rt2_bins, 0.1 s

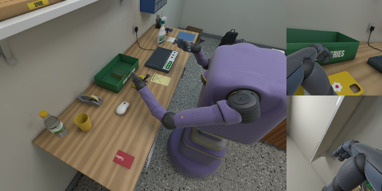R 417 -65 1182, -5 98 17, 94 -1 35, 83, tips 17 -11 104, 26 92 107, 7 92 107. L 658 25 901, -4 -78 -63, -98 14 -10, 83, tips 17 21 99, 26 -102 101, 7 -102 101. Camera 327 720 1592, 26 -60 -76, -91 -42 2

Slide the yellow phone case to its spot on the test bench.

0 128 128 128 128 128 128 0 128 128 128 128 128 128 128 128 128 128 128 126 128 128 128 0 128 122 132 128 136 133 128 135 133
